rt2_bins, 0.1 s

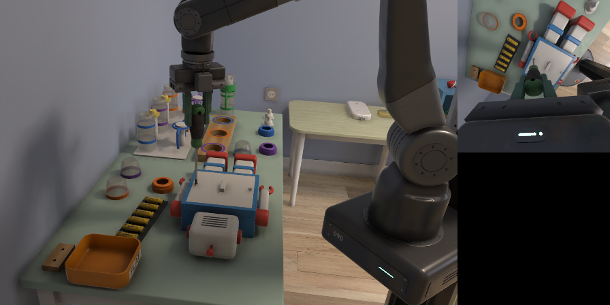R 383 -345 252, 0 0 -100, -99 14 0, 31. Base. Camera 776 386 585, -49 -75 -45, -85 53 4

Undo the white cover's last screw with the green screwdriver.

0 128 128 128 128 128 171 206 128 128 128
